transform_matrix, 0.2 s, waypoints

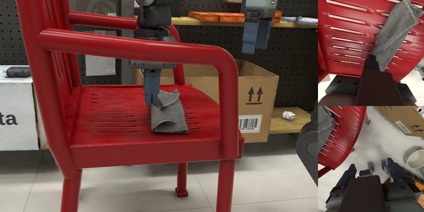R 362 32 542, 0 0 -100, 0 -100 0, 94. L 490 306 442, 0 0 -100, -71 -70 0, 2. Camera 123 821 660, 52 -78 -35, -82 -57 4
right matrix: 1.000 0.000 0.000 0.362 0.000 -1.000 0.000 0.032 0.000 0.000 -1.000 0.542; gripper: 0.094
left matrix: 0.704 -0.710 -0.004 0.490 -0.710 -0.704 0.004 0.306 -0.005 0.000 -1.000 0.442; gripper: 0.002

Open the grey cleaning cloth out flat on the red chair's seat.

right matrix: 1.000 0.000 0.000 0.362 0.000 -1.000 0.001 0.032 0.000 -0.001 -1.000 0.542
left matrix: 0.704 -0.710 0.000 0.503 -0.710 -0.704 0.005 0.316 -0.004 -0.003 -1.000 0.417; gripper: 0.004
